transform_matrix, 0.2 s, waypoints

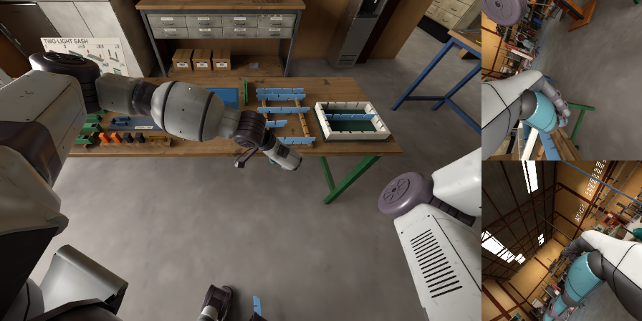R 511 -531 1575, 75 -64 15, -65 -69 30, 119, tips 21 -14 152, 30 130 154, 6 130 155. L 600 34 863, 47 0 -88, 2 100 0, 0, tips 21 -51 152, 33 -64 155, 9 -67 154. Base. Head 24 55. Camera 182 29 1426, 53 23 -82, 41 -91 0
right matrix: 0.086 -0.654 0.751 0.511 0.328 -0.694 -0.641 -0.531 0.941 0.302 0.155 1.575; gripper: 0.119; thumb: 0.021 -0.014 0.152; index: 0.030 0.130 0.154; middle: 0.006 0.130 0.155
left matrix: -0.882 0.015 0.471 0.600 0.015 1.000 -0.003 0.034 -0.471 0.004 -0.882 0.863; gripper: 0.000; thumb: 0.021 -0.051 0.152; index: 0.033 -0.064 0.155; middle: 0.009 -0.067 0.154
base: 0.000 0.000 0.000
head: 0.419 0.960

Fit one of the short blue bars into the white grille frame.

right matrix: 0.088 -0.653 0.752 0.513 0.327 -0.694 -0.641 -0.531 0.941 0.303 0.153 1.574
left matrix: -0.883 0.015 0.469 0.601 0.015 1.000 -0.003 0.034 -0.469 0.004 -0.883 0.862; thumb: 0.022 -0.052 0.152; index: 0.034 -0.063 0.154; middle: 0.009 -0.066 0.153
base: -0.047 0.005 -0.002
